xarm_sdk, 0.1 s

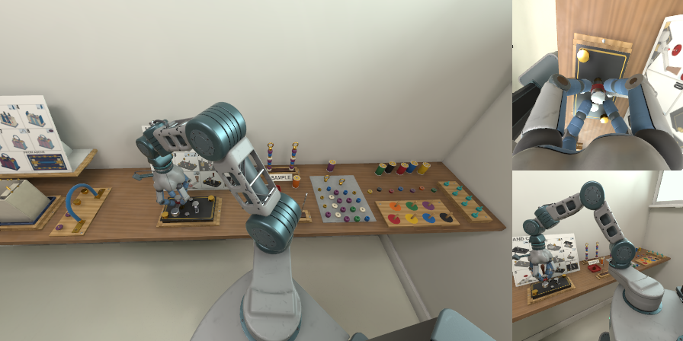R 564 -5 108, 0 0 -100, 22 -98 0, 36, tips 0 -27 157, 28 0 157, 0 28 157, -28 0 157. Base. Head -43 45. Camera 0 107 743, 52 -48 -71, -68 -73 0
arm.set_servo_cartesian([564.1, -5.1, 107.9, 180.0, -0.1, 12.5])
arm.set_gripper_position(193)
arm.move_thumb(0.0, -27.3, 157.3)
arm.move_index(27.9, 0.0, 157.3)
arm.move_middle(0.0, 28.2, 156.8)
arm.move_ring(-28.2, 0.0, 157.0)
base.move(0.0, 0.0, 0.0)
head.move(-43.1, 45.0)

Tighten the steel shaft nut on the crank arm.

arm.set_servo_cartesian([564.1, -5.1, 108.0, 180.0, -0.1, 39.0])
arm.set_gripper_position(195)
arm.move_thumb(0.0, -28.1, 157.5)
arm.move_middle(0.0, 28.3, 156.8)
arm.move_ring(-28.3, 0.0, 156.9)
